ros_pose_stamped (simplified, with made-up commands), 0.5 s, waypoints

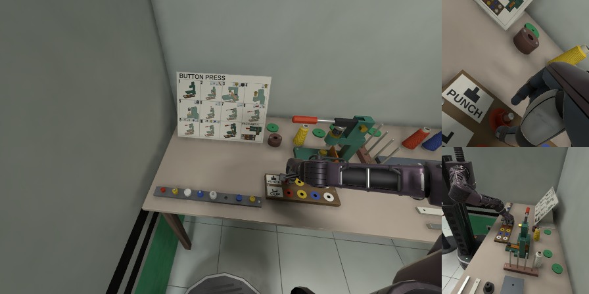R 439 -304 49, 1 0 -100, 97 -25 1, 19, tips 12 18 104, 12 62 106, 5 37 57, -8 34 50, -18 34 46. Base. Camera 128 -14 601, 66 -9 -75, -14 -99 0
pose: {position: {x: 0.4390, y: -0.3042, z: 0.0493}, orientation: {x: 0.791, y: 0.612, z: 0.003, w: 0.004}}
gripper: {position: 0.0192}
thumb: {thumb_x: 0.0122, thumb_y: 0.0176, thumb_z: 0.1043}
index: {index_x: 0.0122, index_y: 0.0616, index_z: 0.1056}
middle: {middle_x: 0.0053, middle_y: 0.0372, middle_z: 0.0571}
ring: {ring_x: -0.0082, ring_y: 0.0343, ring_z: 0.0502}
little: {little_x: -0.0183, little_y: 0.0338, little_z: 0.0461}
base: {forward: 0.0000, left: 0.0000, turn_left: 0.000}

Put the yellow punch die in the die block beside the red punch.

pose: {position: {x: 0.4440, y: -0.2281, z: 0.0790}, orientation: {x: 0.747, y: 0.665, z: 0.004, w: 0.004}}
gripper: {position: 0.0196}
thumb: {thumb_x: 0.0123, thumb_y: 0.0169, thumb_z: 0.1044}
index: {index_x: 0.0124, index_y: 0.0616, index_z: 0.1056}
middle: {middle_x: 0.0053, middle_y: 0.0367, middle_z: 0.0620}
ring: {ring_x: -0.0083, ring_y: 0.0340, ring_z: 0.0545}
little: {little_x: -0.0183, little_y: 0.0336, little_z: 0.0477}
